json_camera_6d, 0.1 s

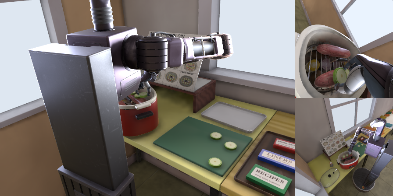R -20 -22 1131, 15 79 59, -94 -7 34, 26, tips 13 13 104, 13 65 105, 5 37 54, -8 36 48, -18 35 44. Base. Camera 628, -8 -90 -43
{"arm": {"position": [-0.020, -0.022, 1.131], "rotation": [-0.310, 0.606, -0.733, -0.939, -0.073, 0.336], "gripper": 0.026, "thumb": [0.013, 0.013, 0.104], "index": [0.013, 0.065, 0.105], "middle": [0.005, 0.037, 0.054], "ring": [-0.008, 0.036, 0.048], "little": [-0.018, 0.035, 0.044]}, "base": [0.000, 0.000, 0.000]}

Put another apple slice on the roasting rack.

{"arm": {"position": [-0.020, -0.020, 1.132], "rotation": [-0.309, 0.607, -0.732, -0.939, -0.073, 0.336], "gripper": 0.012, "thumb": [0.013, 0.018, 0.104], "index": [0.013, 0.059, 0.105], "middle": [0.005, 0.037, 0.054], "ring": [-0.009, 0.036, 0.048], "little": [-0.018, 0.035, 0.044]}, "base": [0.000, 0.000, 0.000]}
